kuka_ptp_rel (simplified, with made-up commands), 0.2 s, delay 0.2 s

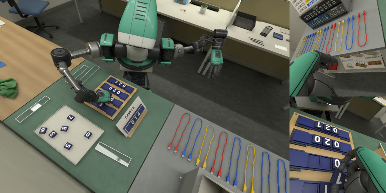R joints 125 57 -100 97 136 -95 -82, 464 -199 54, -12 -6 -99, -60 80 2, 18, tips 17 24 107, 17 68 108, 7 45 63, -10 42 56, -22 42 51. L joints 131 123 -57 125 108 -100 6, 300 459 215, 0 0 -100, -100 0 0, 96, tips 15 12 123, 21 -106 124, 4 -106 125, -13 -107 122, -28 -104 102. Torso joints 85. Base. Camera 973 -14 821, -59 8 -81, 1 100 9

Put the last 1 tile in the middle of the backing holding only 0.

R: PTP_REL {A1 -1.58, A2 -0.85, A3 0.17, A4 1.70, A5 -0.21, A6 -1.80, A7 -2.74}
R: GRIP(2.4)
L: PTP_REL {A1 -0.05, A2 -0.06, A3 -0.04, A4 -0.03, A5 -0.05, A6 0.04, A7 0.02}
